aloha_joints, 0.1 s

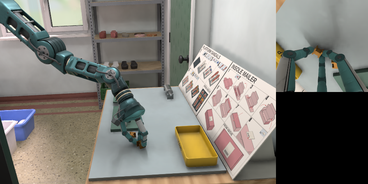R joints 19 42 35 -41 -39 -114, 637 -240 933, 21 -8 -98, -51 84 -18, 18, tips 0 -35 152, 7 4 154, -7 4 154. Torso joints 835. Base. Camera 650 -986 1413, -1 93 -37, 100 -1 -4
[0.330, 0.730, 0.613, -0.721, -0.678, -1.985, 0.12, 0.000, -0.035, 0.152, 0.007, 0.004, 0.154, -0.007, 0.004, 0.154, 0.835, 0.000, 0.000, 0.000]

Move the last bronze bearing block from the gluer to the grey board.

[0.330, 0.726, 0.626, -0.714, -0.685, -1.994, 0.14, 0.000, -0.037, 0.151, 0.009, 0.005, 0.153, -0.008, 0.004, 0.154, 0.835, 0.000, 0.000, 0.000]
